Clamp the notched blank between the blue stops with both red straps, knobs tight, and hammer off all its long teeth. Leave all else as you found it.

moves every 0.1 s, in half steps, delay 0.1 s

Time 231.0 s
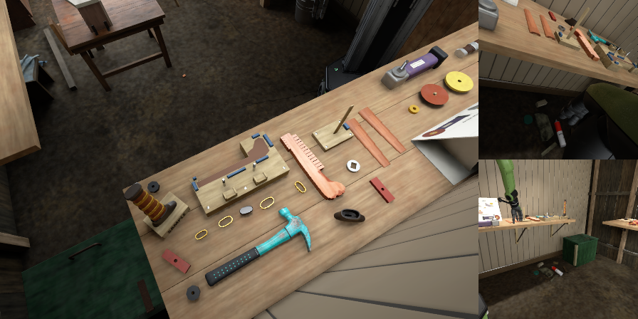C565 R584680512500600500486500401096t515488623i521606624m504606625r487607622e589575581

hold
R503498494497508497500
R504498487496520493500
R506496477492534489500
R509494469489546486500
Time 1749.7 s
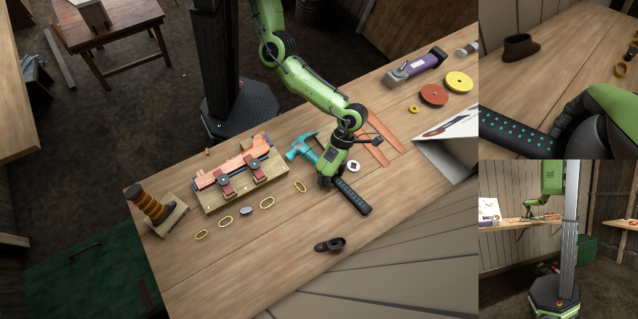C565 R576701327535593488425521438030t515521624i524567626m506567625r490540566e528641404

Ri500501500m500495500
Rt501512498i499494499m500496498r500500499
Rt502524494i499488497m500491496r500500497
Rt503533489i498484495m499487493
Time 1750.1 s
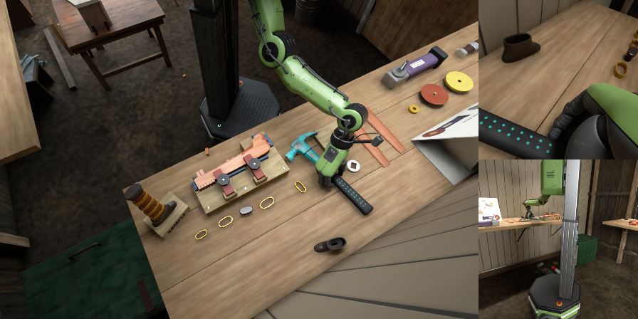C565 R576701327535593488425521438027t515522624i523565625m506563625r490540566e528641404

Rt503531490m499486493r500500497
Rt503531490i498484495m499484493r500500497
Rr500500497
Rm499485493r500500497
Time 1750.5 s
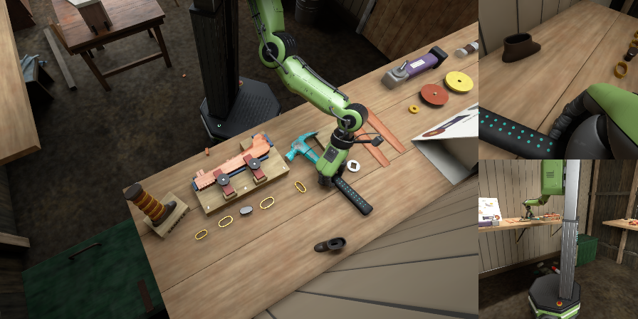C565 R576701327535593488425521438025t515524624i523564625m506563625r490540562e528641404

hold
R500496500r500501497
R497484498496500499500
R496470495491502496500
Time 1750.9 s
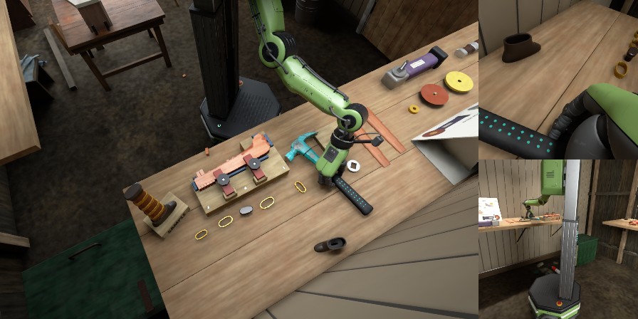C565 R576701327535593488425521438025t515524624i524564625m505563625r490541559e528641404

R493460496489504495500t503531489r500501498
R493458500489504495500
R492462502488504497500
R489466505488502497500
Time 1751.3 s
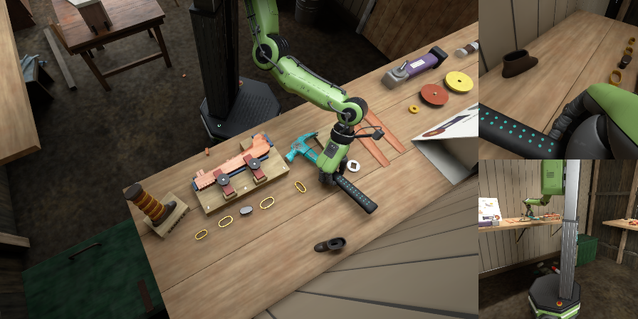C565 R575693326538590480424518438025t514524624i524564626m505564626r490542556e521644403

R486466507488502497500
R485466512488502497500
R484464513488504497500
R484464513489504495500
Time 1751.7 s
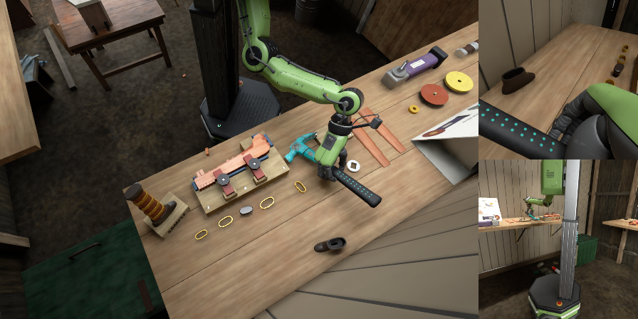C565 R572686327540587471423515438025t514524624i524564626m505564626r490542556e513645403

R483464515489504495500
R482464517488504497500
R481464518489504495500
R480466520489504495500
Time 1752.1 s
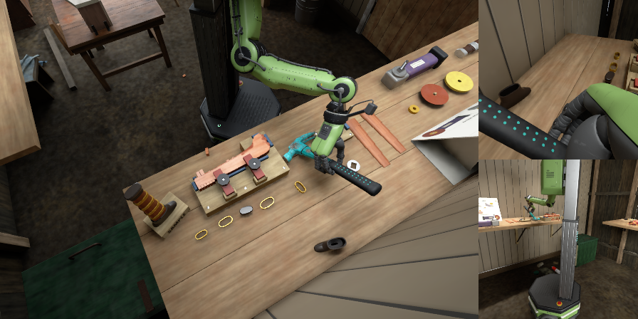C565 R569679330543582462422512439025t514524624i524564626m505564626r490542556e504646402

R478468522491504496500
R477470523491506496500
R479472524491506496500t504530490i497483494m500483492r500501500
R482474524492504497500
